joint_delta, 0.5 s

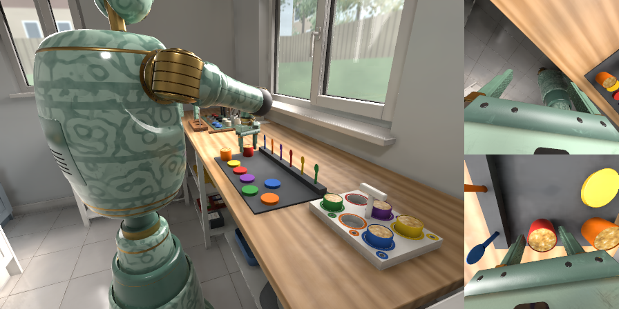R joints 77 6 -86 56 104 -98 7, 554 -42 46, -1 1 -100, -96 29 1, 66. L joints 77 52 -66 104 126 -126 93, 470 279 187, 0 0 -100, 0 -100 0, 110. Torso joints 371. Base. Camera -270 -686 419, 69 63 -36, 66 -75 -4

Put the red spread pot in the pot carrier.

R503505501512501500506480
